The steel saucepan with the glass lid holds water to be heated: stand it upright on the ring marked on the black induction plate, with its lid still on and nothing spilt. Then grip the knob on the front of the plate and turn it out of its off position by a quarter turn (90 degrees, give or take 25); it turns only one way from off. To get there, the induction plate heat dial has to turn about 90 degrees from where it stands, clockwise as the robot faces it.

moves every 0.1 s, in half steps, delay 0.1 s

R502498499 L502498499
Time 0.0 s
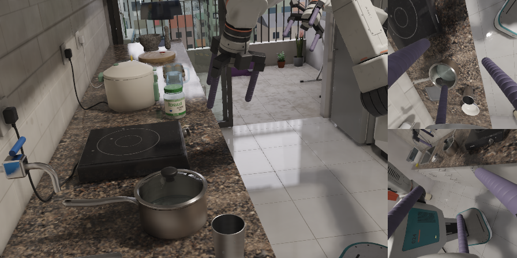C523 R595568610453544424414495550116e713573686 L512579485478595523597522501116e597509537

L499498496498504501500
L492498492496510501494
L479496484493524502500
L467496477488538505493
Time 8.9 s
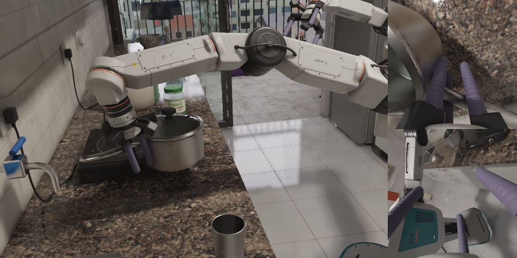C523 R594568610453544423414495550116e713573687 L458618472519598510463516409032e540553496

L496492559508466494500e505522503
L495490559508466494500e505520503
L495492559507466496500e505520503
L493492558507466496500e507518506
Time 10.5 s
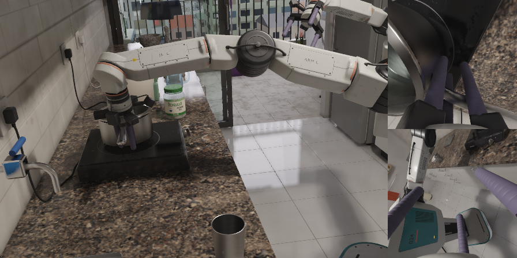C523 R594568610453544423414495550116e713573687 L442624517503598519560513421032e539558515

L504500499504500501500e509506498
L507498498500500500500e507508498
Le507510498
Le507508498
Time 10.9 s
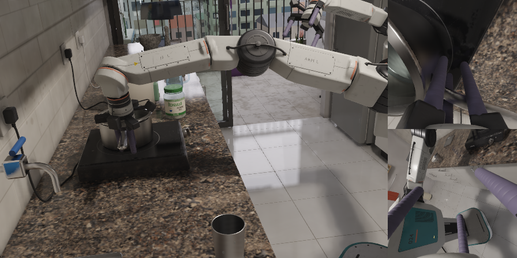C523 R595569610453544424414495550116e713573687 L442626517502598518561514422032e539558517

Le506506500
L504498499e507508498
Le506508500
Le506506502
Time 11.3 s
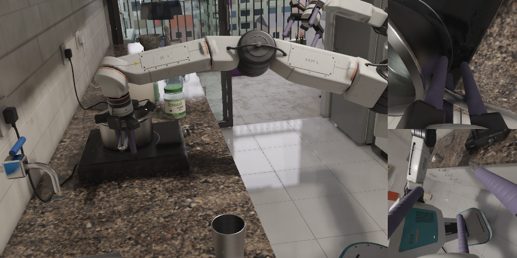C523 R594568610453544424414495550116e713573687 L442626517502598518561513422032e539558516

hold
hold
R493504494503502503500 L505506497500500506510
R480512488507502504494 L505506495500500506506
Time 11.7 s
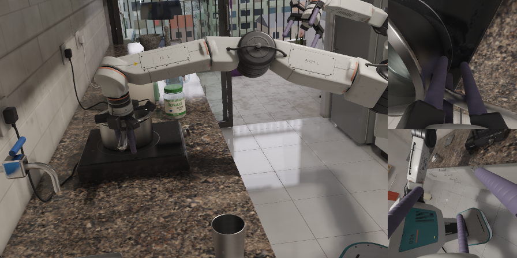C523 R595568610453544424414495550116e713573687 L442626517502598518560513421032e539559516

R462526481512506508500 L505504495
R441536474520508512488 L502502494500502500508
R427546464525510515500 L504494493
R417552461526512517494 L507488489500500500510
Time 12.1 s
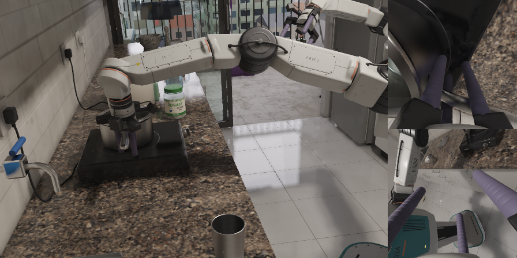C523 R586574606448548430416485552104e706571687 L442627516500598518560514421038e540557518

R416552459528514518500 L508478488
R417550461528514518494 L509468484
R419548462528514518500 L508458486
R423546465526512517494e422440467 L506448487
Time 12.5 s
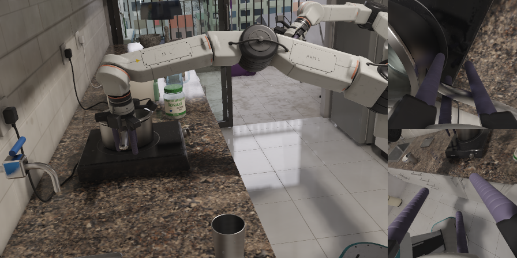C523 R567586597436554445424464554092e690563684 L443624513500598518560514421048e541554516

R430542469524512517500e428424454 L506442487
R437538473523512514500e434418445 L506438485
R443534474522510512494e434426439 L508436486500500500512
R444532477520510512500e430452444 L518442480
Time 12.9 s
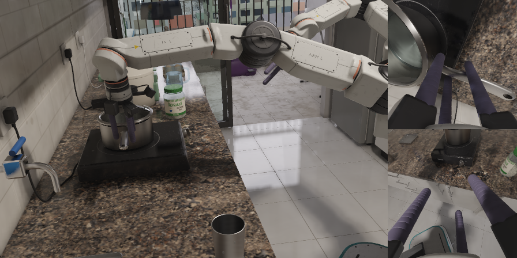C523 R550596589426555461433446551086e674547674 L443612510500598518560514421048e541551512

R444532477519510513500e425486455 L528448472
R444532477519510513494e421512464 L533450470500500500515
R437536473523510514500 L541456463
R426542466526512517494 L546466459500502500505
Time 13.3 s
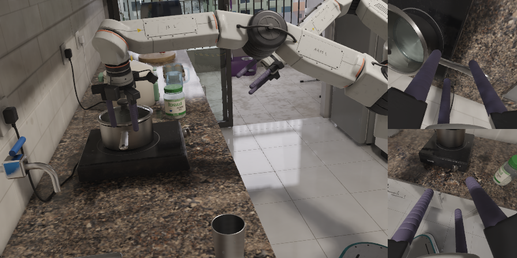C523 R539603584420553472440435547075e659542664 L446601505500598518560515422066e545543510

R419546462526512517500 L538476465
R419544462526512517495e400540425 L527484476e509488506
R421544464526512517500e407548421 L516492488e500500506
R422546467526512517497 Le496506499
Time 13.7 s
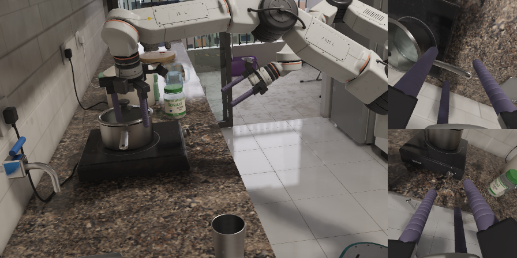C523 R520614575412547490453419535063e637548649 L455595497499598519560515421081e551534511

R425548471521510516500 L506496502
R429550479515508512500
R441546490510506509500
R455540498
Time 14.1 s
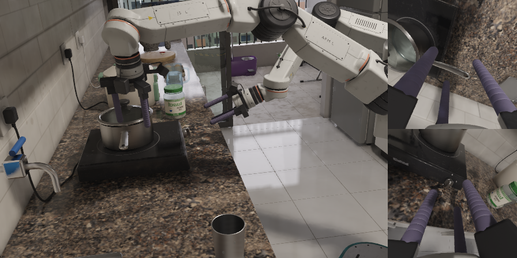C523 R502626568407538503464410525060e622558631 L455594496500598518560515421081e551534512

R470530504
R482520504
R491508502
hold
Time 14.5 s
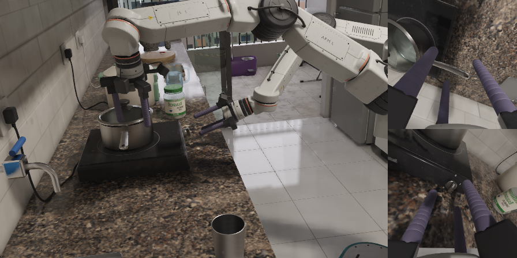C523 R494633568407536505466409524060e617566626 L455594497500598518560515421081e551533512

hold
R504498501
hold
hold
hold
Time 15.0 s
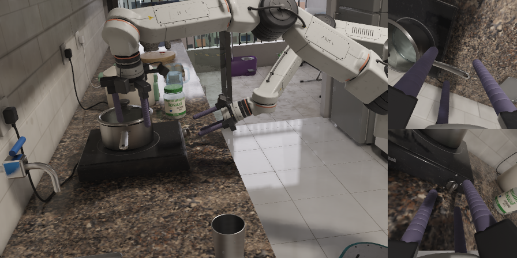C523 R493634568407536505466409524060e617567626 L455594496500598518560515421081e551534512

R506494502 L506498502
hold
hold
hold
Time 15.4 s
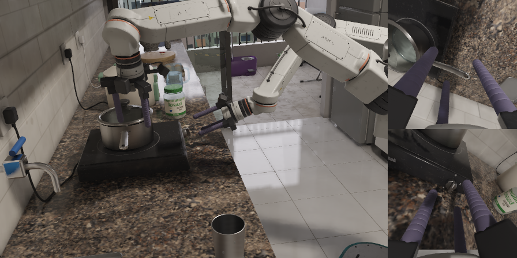C523 R494633568407536505466409524060e617566626 L455595497500598518560515421081e551533512

R502498499502500501485
R496502499
R488504499500500500500
R477508500
R469510500
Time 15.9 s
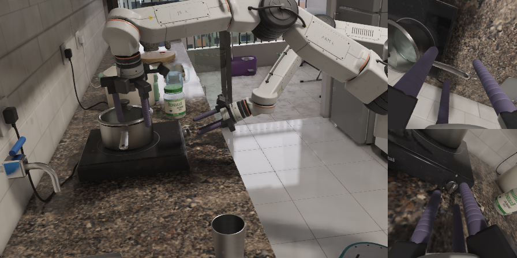C523 R493634568407536505466409523045e617568625 L455594497500598518560515421081e551533512

R469512500
R473508501
R479506503e492534490
R485504500e493536494
